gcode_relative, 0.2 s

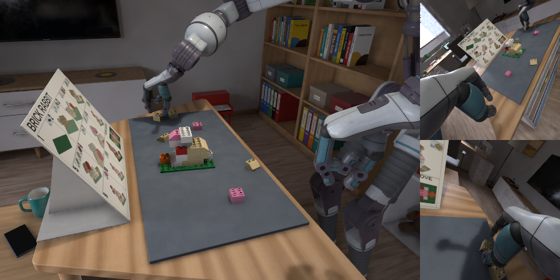R 719 -395 52, 3 -2 -100, 78 -63 4, 26, tips 21 26 153, 22 90 155, 9 54 93. L 510 347 179, 0 0 -100, -85 53 0, 4, tips 22 -40 153, 24 -75 155, 9 -54 93. Camera 864 662 471, -29 -84 -47, -95 32 1

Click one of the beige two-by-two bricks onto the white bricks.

T1 G91 G1 X0.0 Y-0.1 Z-13.8 A0.0 B0.0 C0.0 S25.8
T2 G91 G1 X0.0 Y0.0 Z0.0 A0.0 B0.0 C0.0 S3.4
